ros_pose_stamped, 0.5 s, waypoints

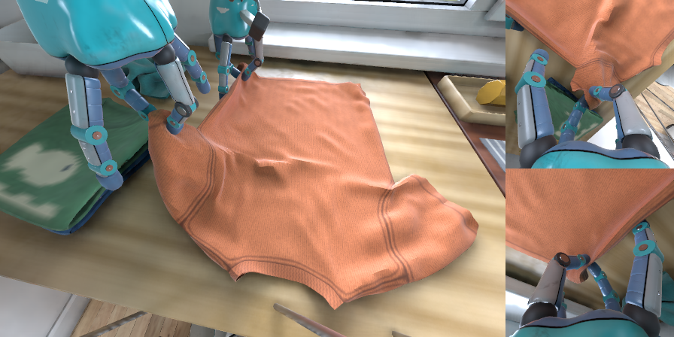R 503 25 45, 2 -3 -100, 36 93 -2, 0, tips 0 -8 121, 76 0 121, 0 5 118, -80 0 120. L 298 94 105, -1 -2 -100, -39 -92 3, 0, tips 0 8 120, 75 0 122, 0 -4 118, -75 0 122. Base. Head 0 56. Camera 148 0 240, 56 0 -83, 0 -100 0
right_pose: {position: {x: 0.5034, y: 0.0253, z: 0.0453}, orientation: {x: 0.181, y: 0.983, z: -0.011, w: 0.013}}
right_gripper: {position: 0.0002}
right_thumb: {thumb_x: 0.0000, thumb_y: -0.0082, thumb_z: 0.1207}
right_index: {index_x: 0.0760, index_y: 0.0000, index_z: 0.1214}
right_middle: {middle_x: 0.0000, middle_y: 0.0053, middle_z: 0.1183}
right_ring: {ring_x: -0.0801, ring_y: 0.0000, ring_z: 0.1205}
left_pose: {position: {x: 0.2975, y: 0.0936, z: 0.1049}, orientation: {x: 0.980, y: -0.198, z: -0.003, w: 0.013}}
left_gripper: {position: 0.0000}
left_thumb: {thumb_x: 0.0000, thumb_y: 0.0078, thumb_z: 0.1204}
left_index: {index_x: 0.0754, index_y: 0.0000, index_z: 0.1215}
left_middle: {middle_x: 0.0000, middle_y: -0.0038, middle_z: 0.1184}
left_ring: {ring_x: -0.0755, ring_y: 0.0000, ring_z: 0.1217}
base: {forward: 0.0000, left: 0.0000, turn_left: 0.000}
head: {pan: 0.002, tilt: 0.979}

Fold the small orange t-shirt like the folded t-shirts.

right_pose: {position: {x: 0.5029, y: 0.0210, z: 0.0497}, orientation: {x: 0.175, y: 0.984, z: -0.007, w: 0.010}}
right_gripper: {position: 0.0000}
right_thumb: {thumb_x: 0.0000, thumb_y: 0.0038, thumb_z: 0.1131}
right_index: {index_x: 0.0756, index_y: 0.0000, index_z: 0.1216}
right_middle: {middle_x: 0.0000, middle_y: -0.0097, middle_z: 0.1083}
right_ring: {ring_x: -0.0833, ring_y: 0.0000, ring_z: 0.1183}
left_pose: {position: {x: 0.2938, y: 0.0912, z: 0.1140}, orientation: {x: 0.980, y: -0.198, z: -0.004, w: 0.013}}
left_gripper: {position: 0.0006}
left_thumb: {thumb_x: 0.0000, thumb_y: -0.0039, thumb_z: 0.1129}
left_index: {index_x: 0.0752, index_y: 0.0000, index_z: 0.1216}
left_middle: {middle_x: 0.0000, middle_y: 0.0113, middle_z: 0.1079}
left_ring: {ring_x: -0.0755, ring_y: 0.0000, ring_z: 0.1216}
base: {forward: 0.0002, left: 0.0000, turn_left: 0.000}
